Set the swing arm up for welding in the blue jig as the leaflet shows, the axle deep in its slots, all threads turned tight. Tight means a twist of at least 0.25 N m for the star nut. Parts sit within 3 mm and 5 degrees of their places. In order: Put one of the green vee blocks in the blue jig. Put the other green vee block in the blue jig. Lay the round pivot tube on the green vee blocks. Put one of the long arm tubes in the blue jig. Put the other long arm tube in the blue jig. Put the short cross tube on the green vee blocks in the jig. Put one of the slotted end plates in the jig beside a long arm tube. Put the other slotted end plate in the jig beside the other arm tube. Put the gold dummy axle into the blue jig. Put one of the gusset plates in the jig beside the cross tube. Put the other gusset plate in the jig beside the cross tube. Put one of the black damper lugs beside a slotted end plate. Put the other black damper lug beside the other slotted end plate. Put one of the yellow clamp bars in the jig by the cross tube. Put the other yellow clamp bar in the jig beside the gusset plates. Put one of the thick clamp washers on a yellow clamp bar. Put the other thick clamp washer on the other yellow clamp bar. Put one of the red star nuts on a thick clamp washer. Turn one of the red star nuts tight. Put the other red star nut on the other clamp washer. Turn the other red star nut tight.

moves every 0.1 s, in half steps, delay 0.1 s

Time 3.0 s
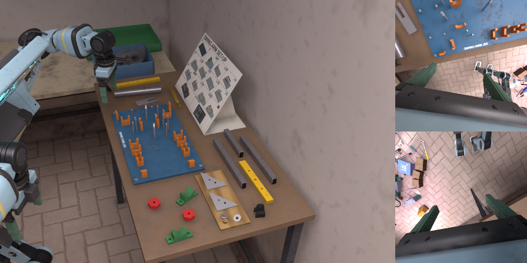C536 R389708433500600499514501599110e373666359 L416710598501600500487500401110e345671623

hold
R500494500e514518502 L500494500
R500478500e536542509 L500478500e498480500
R500462498500500498500e545548518 L500462500500500498500e498466500
R500454498e542538524 L500452500e498458500
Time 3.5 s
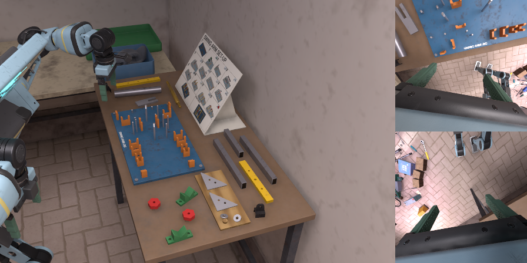C536 R389701433501600499513501599110e379672361 L416704598502600500487500401110e345667623

R500450500e536526527 L500450500e500458500
R500456500e523508523 L500454500e504462501
R502468500e505488509 L500468500e505468503
R502486500500500502500e496486501 L500486500500500502500e505480503
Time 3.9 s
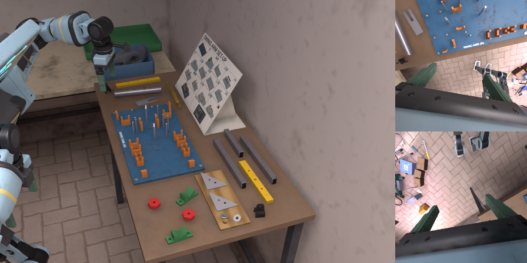C536 R389693433501600499513501599110e384674365 L416696598502600500487500401110e345659624

R500500500 L500500500
hold
hold
L500498500
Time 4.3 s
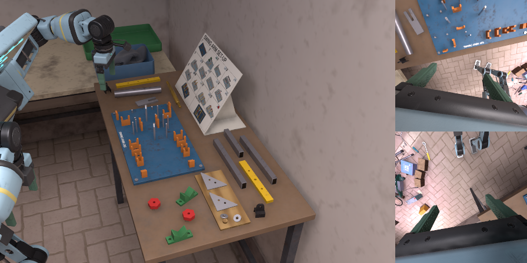C536 R389693433500600500513501599110e383673365 L416696598500600500487500401110e346658624

hold
hold
L500502502
L498506502498498500500
L498510502496496501500e499518504
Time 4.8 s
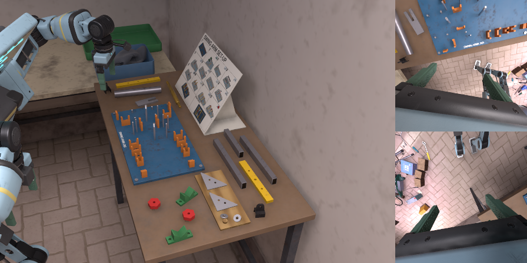C536 R389693433500600499513501599110e383673365 L416696598500600500487500401110e345658624

L498512502496496501500e501526506
L498516502496496501500e503526506
L498518500496496501500e503526506
L500520498496496501500e505536507
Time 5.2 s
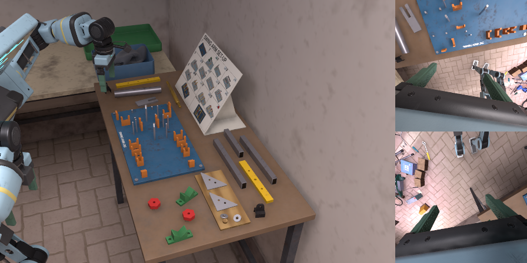C536 R389693433500600500513501599110e383673365 L416700598500600497491497401110e346664625

L503522493494496501500e507540507
L506522489e515538504
L510522484496498503500e520532501
L511522480496500503500e524530501
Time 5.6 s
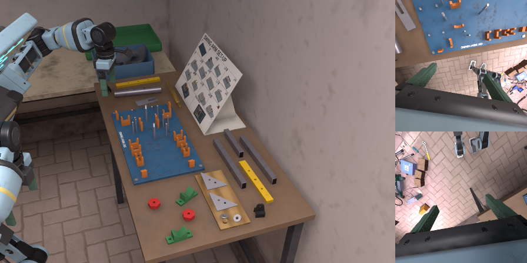C536 R389693433500600499513501599110e383674365 L417705596499600493493493401110e349672626

L513520480e526530500
L517514475500502500500e530530498
L516512473
L518508473502504500500
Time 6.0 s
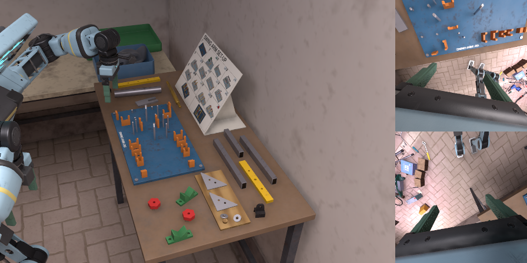C536 R389693433500600499513501599110e383674365 L421708591498600492492492401110e355678626

L518504473502506500500e537516493
Re500496498 L518502473504506499500e533504491
Re500498500 L519500475506504499500e531498491
Re502502500 L517496475506504499500e531498491
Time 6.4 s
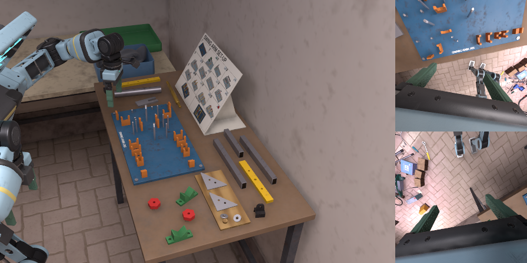C536 R389693433500600499513501599110e383673365 L424709586499600495488495401110e362680624

L513494480506504499500e525498494
L512494484506502497500e521498493
L508496489504502497500e516496496
L507496493504502499500e512496496
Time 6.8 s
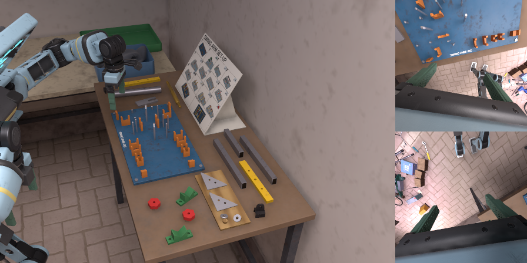C536 R389693433500600499513501599110e383673365 L427708582500600499486499401110e367679622

L503496495
hold
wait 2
B501501501
B503504503
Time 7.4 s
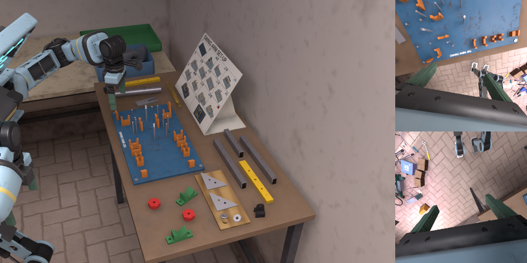C536 R389693433500600500513500599110e384673365 L427707581500600500486500401110e368679622

B505508506
B508512508
B510516511
L502502502 B513519513
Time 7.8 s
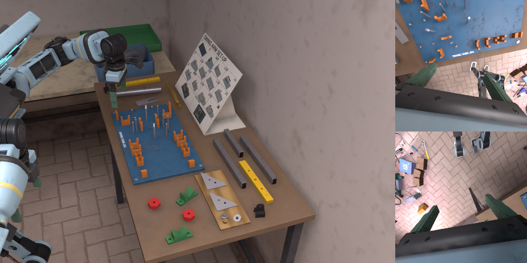C536 R394693439500600500511500599110e390673371 L429707588500600500488500401110e368679627

B515522516
B517525518
B519528521
B520531522
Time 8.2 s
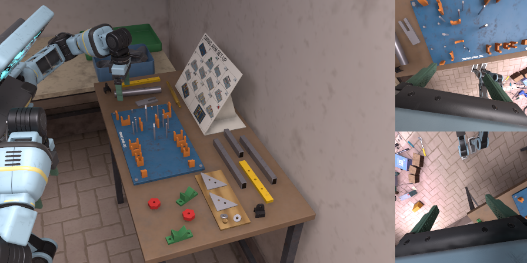C536 R403693451500600500506500600110e404673385 L431707602500600500493500400110e369679640

B521533524
B523535525
R500500500 B524536526
B525538527
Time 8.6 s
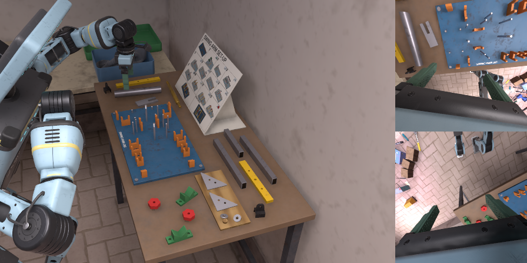C536 R416693471500600499499501600110e423673405 L433707623500600500500500400110e369679657

B526539528
B526540528
B526540528
B526540529
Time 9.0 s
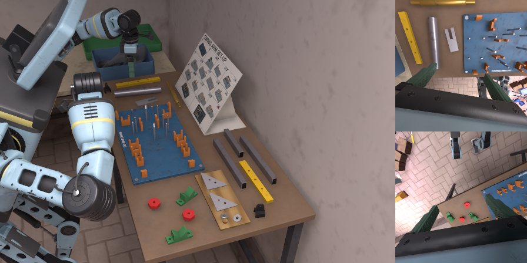C536 R430693495500600499491501600110e442673431 L435707648500600500508500400110e367679677

B525539528
B525538527
B524537526
B523536526
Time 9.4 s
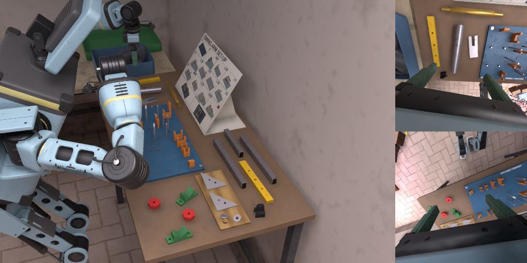C536 R442693520500600499483501598110e459673457 L433707673500600500517500401110e364679696

B522534524
B520531522
B519528520
B517525519
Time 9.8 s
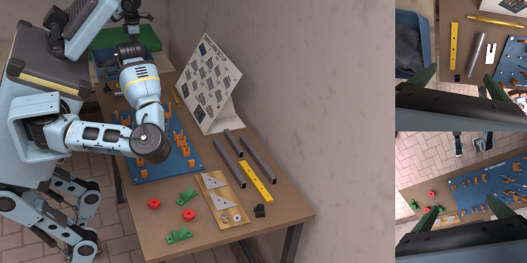C536 R451693545500600499475501597110e471673479 L430707697500600500524500403110e360679711

B515522517
B513519514
B510516511
B508512509
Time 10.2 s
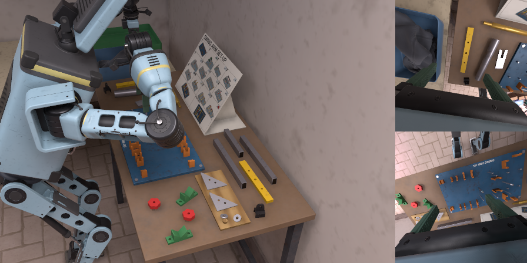C536 R454693557500600499471501596110e478673494 L428707708500600500528500404110e356679721

B506508506
B503505503
hold
hold
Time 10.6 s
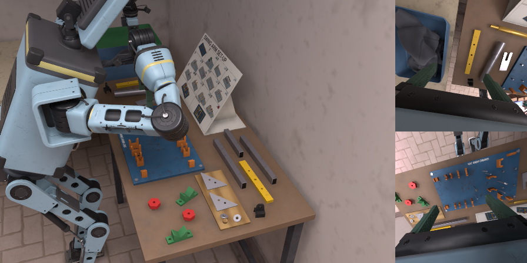C536 R456693562500600499470501595110e479673498 L427707713500600500530500405110e355679724

hold
hold
hold
hold
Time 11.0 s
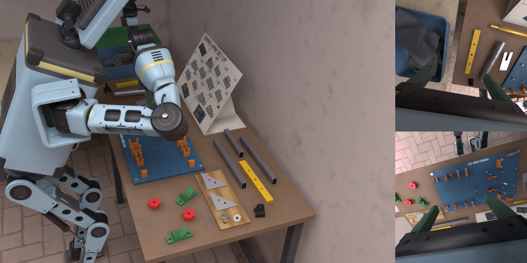C536 R455693562500600499470501595110e479673498 L427707712500600500530500405110e355679723

hold
R503504490500508500460e493488477
R508508475500520500460e481476452
R514514454500540500460e467468418
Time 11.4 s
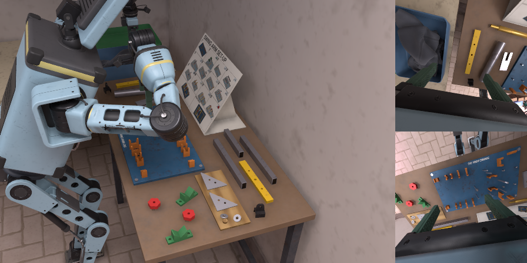C536 R457694559500600499480501598084e478671493 L427707713500600500530500405110e355679724

R521522433500558500460e446466391
R528528410500578500463e426478373
R533532395502592501500e415506375
R535536387502598501500e407528381
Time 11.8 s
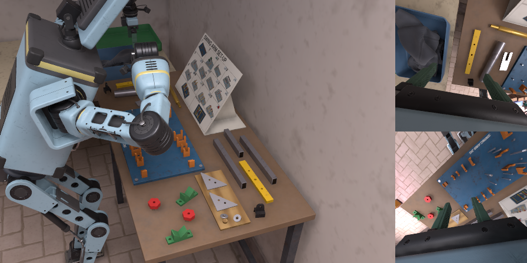C536 R462700542500600500531500595040e463667468 L426707713500600500530500405110e355679724

R535538385500598500500
R535538385498598499500
R537536386500598500500
R537536386500598500500
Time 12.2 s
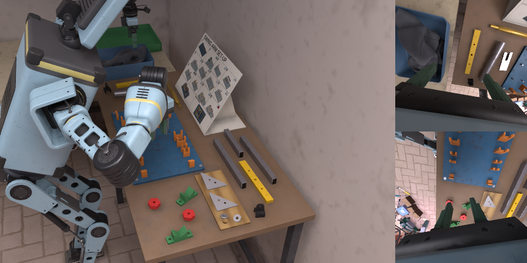C536 R469708517500600501587500550040e441675448 L426707713500600500530500405110e355679723

R538536384500600500500
R537536386498600499500
R537536386498598499500
R537538386500598500500
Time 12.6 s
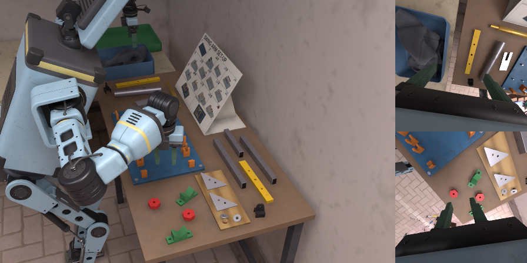C536 R477716492500600500597500478040e423679440 L426707713500600500530500405110e355679723

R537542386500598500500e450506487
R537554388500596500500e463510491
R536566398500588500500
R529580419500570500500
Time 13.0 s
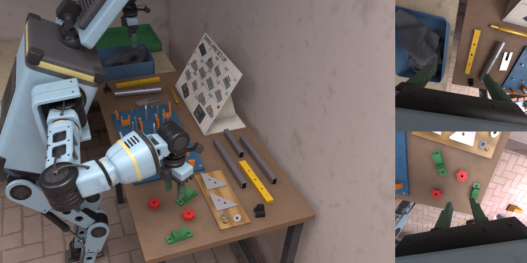C536 R484728468499600501559501420040e413681438 L427707713500600500530500405110e355679723

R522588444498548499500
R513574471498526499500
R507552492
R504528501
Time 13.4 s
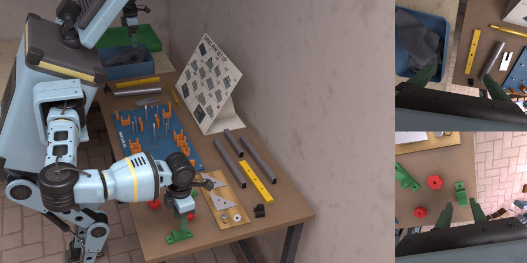C536 R486743460499600500539501408040e413680438 L427707713500600500530500405110e355679723

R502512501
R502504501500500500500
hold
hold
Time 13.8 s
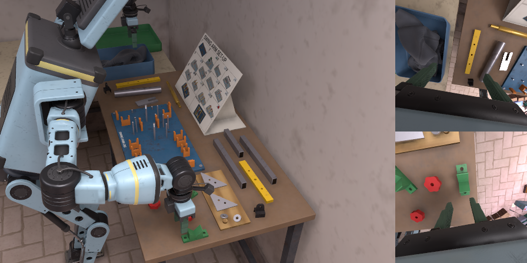C536 R487745460499600500539501408040e414680438 L426707713500600500530500405110e355679723

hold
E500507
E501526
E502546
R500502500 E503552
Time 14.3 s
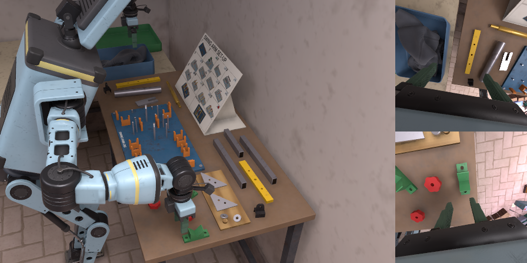C536 R487745460499600500539501408040e414680438 L427707713500600500530500405110e355679723

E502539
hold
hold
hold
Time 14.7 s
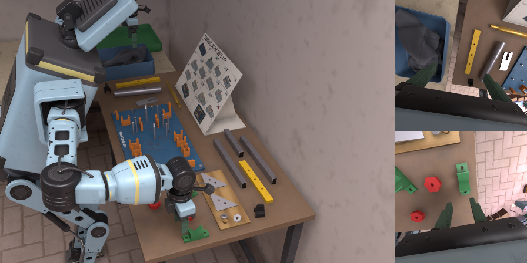C536 R487745460499600500539501408040e414680438 L427707713500600500530500405110e355679723

hold
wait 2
R506486502500502500500
R516474501500504500500
R543478503500508500500
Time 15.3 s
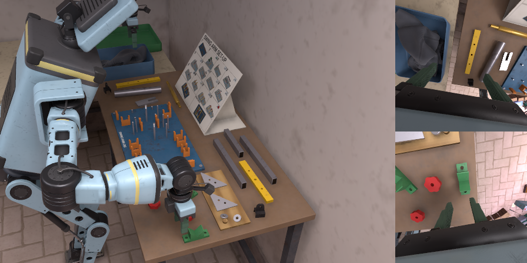C536 R488743460499600500538501408040e415680438 L426707713500600500530500405110e355679723

R564492504498512499500
R553510504498510499500
R527522500
R509518499500502500500
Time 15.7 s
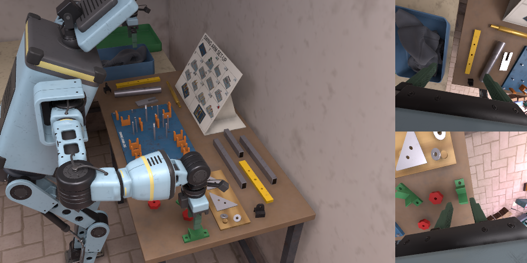C536 R498744461499600499532500405040e425681440 L427707713500600500530500405110e355679724

R502508501
R500504500
hold
hold
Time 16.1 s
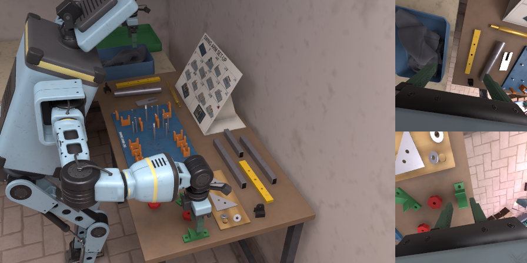C536 R499745461499600499531500405040e425681441 L427707713500600500530500405110e355679723

hold
R498514499
R499530497
R499546497
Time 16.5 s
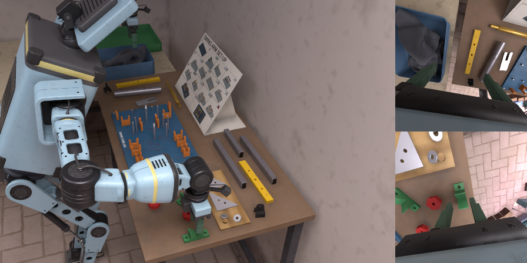C536 R498748460499600499531500405040e425681441 L426707713500600500530500405110e355679723

R499552497
R498544499498498499500
R500528500
R500514500
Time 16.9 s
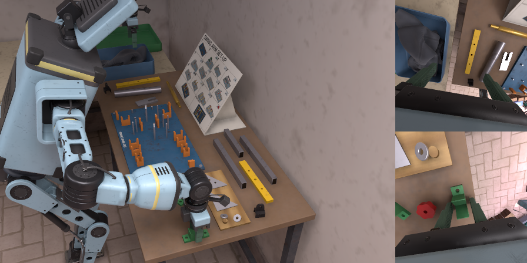C536 R498757460499600499532499405040e427682441 L427707713500600500530500405110e355679723

hold
hold
R500500500500500500460
hold
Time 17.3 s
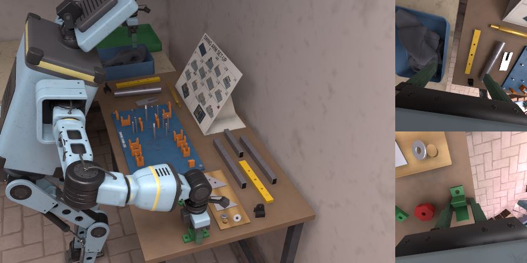C536 R498758460499600499532499405032e427682441 L427707713500600500530500405110e355679723

hold
hold
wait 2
R500484500
R500466500
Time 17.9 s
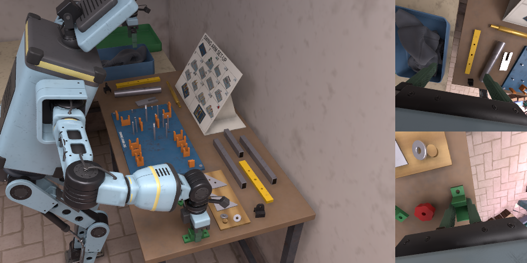C536 R498757460499600499532499405026e426681441 L427707713500600500530500405110e355679723

R499434502
R499404504
R497382510500498500500
R493378521500494500500e501498498
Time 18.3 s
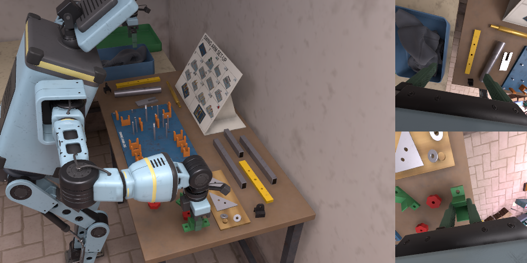C536 R498738461500600499533499405026e424680440 L427707713500600500530500405110e355679723

R487388548500486500500e510500501
R481408574500480500500
R475446599499474502500
R470480619501470503500
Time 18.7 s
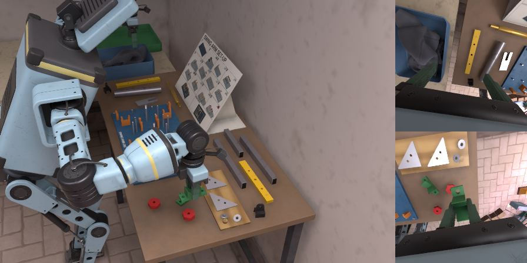C536 R494720475500600499545499411026e427679441 L426707713500600500530500405110e356679724

R467496628502466501500
R467500628502466501500
R465500628500466500500e560494528
R465500628500466500500e572488538
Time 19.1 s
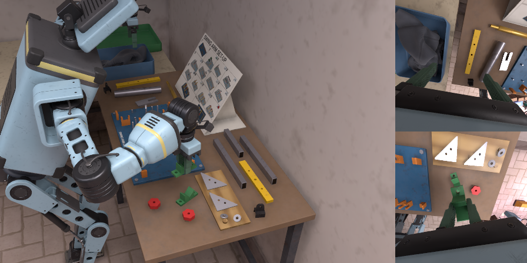C536 R487719502500600499566499425026e438679446 L427707713500600500530500405110e355679723

R468498626502466501500e577488548
R468500626501466503500e584490558
R465498628502468501500e586488572
R465498628502468501500e586486584
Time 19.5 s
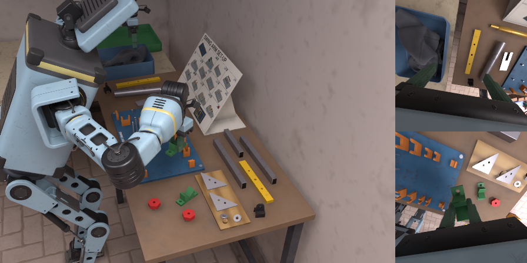C536 R480719533500600499584499445026e455677458 L427707713500600500530500405110e356679724

R466498626502466501500
R468500626502466501500
R467500628502466501500
R465498628500468500500e564490621
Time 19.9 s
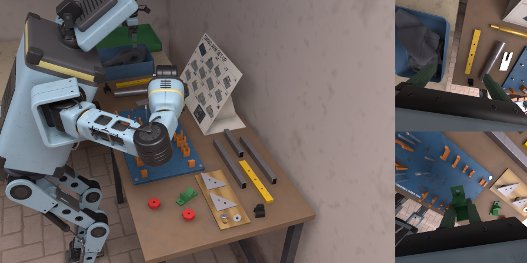C536 R473719560500600499595500468026e473675481 L427707713500600500530500405110e355679723

R466496626500468500500e551486628
R467496624502466501500e538490630
R466498626502466501500e527494633
R467498624502468501500e515492631
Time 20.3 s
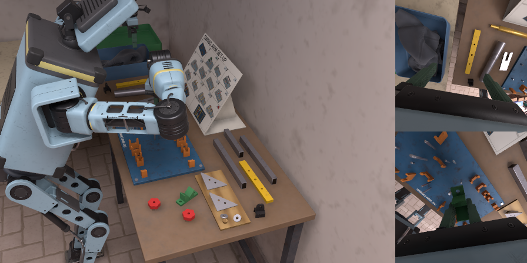C536 R466719587500600499600500492026e482673509 L427707713500600500530500405110e356679724

R466498626502468501500e503490627
R468498626502466501500e493494626
R469500624502466501500
R468508620501468498500
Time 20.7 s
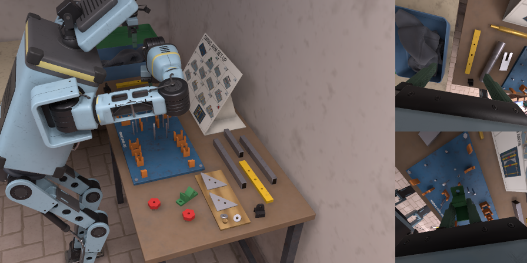C536 R460720611499600499599501514026e481672537 L427708713499600500530500405110e356679724

R473538605503474499500
R479576584502478501500
R490604549502486501500
R496608524
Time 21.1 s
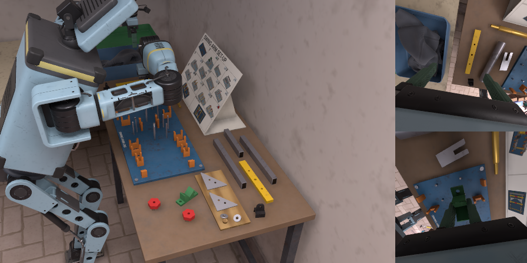C536 R455737629500600499595501531026e475679554 L427707713500600500530500405110e356679724

R499586508
R502554501
R503528499
R503512499
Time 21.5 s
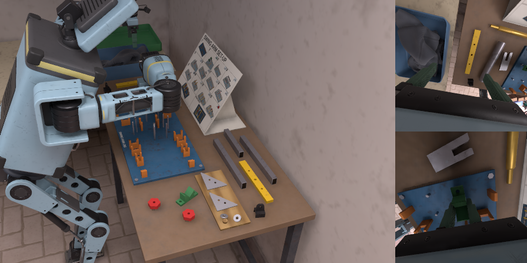C536 R455747630500600500595500531026e475687555 L427707713500600500530500405110e356679724

hold
R501500498
hold
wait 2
R502498501499498497500
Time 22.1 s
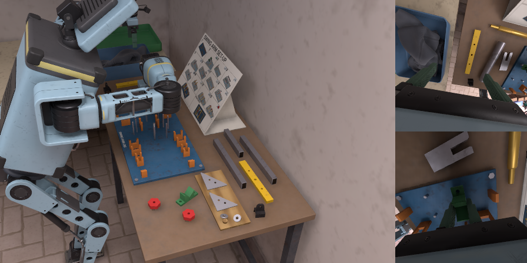C536 R455748630500600500595500531026e475687555 L427707713500600500530500405110e355679724

R506500500
R507502498
R505506497
R502508501
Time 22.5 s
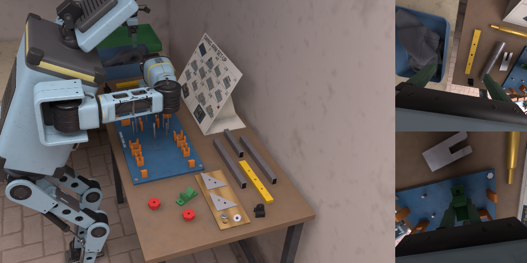C536 R456749629501600499595499531026e475687555 L427707713500600500530500405110e355679724

R500508500
R500508500
R500510500
R500510500
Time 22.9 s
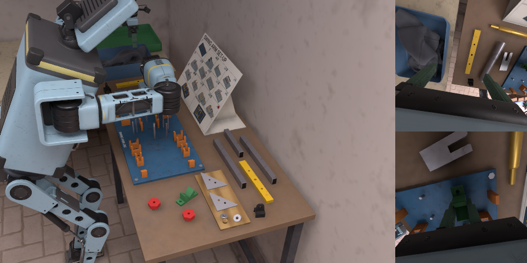C536 R456751629501600499595499532026e475689555 L427707713500600500530500405110e355679724

R500510500
R500508500
R500508500
R500508500
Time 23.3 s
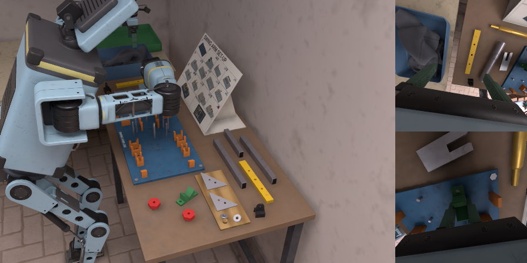C536 R456753629501600499595499532026e474690555 L427707713500600500530500405110e355679724

R500510500
R501506498
R501502498
hold
hold
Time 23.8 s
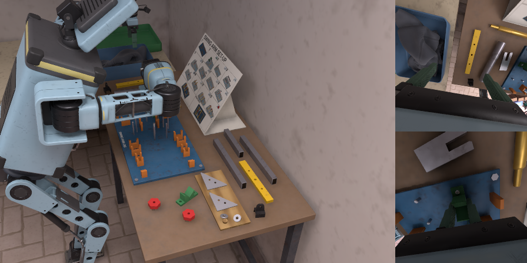C536 R456755629501600499595499532026e474690555 L427707713500600500530500405110e355679724

R500498500
hold
hold
hold
R500500500500500500510
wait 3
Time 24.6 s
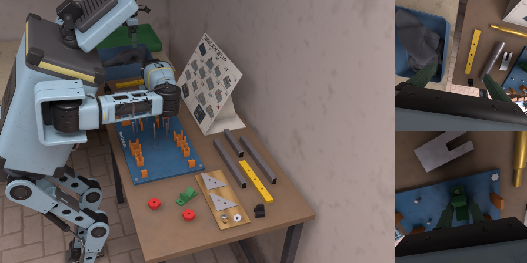C536 R456755629501600499595499532036e474691555 L427707713500600500530500405110e355679724

R500496500
R500484500
R501462498
R498432499
R499410496
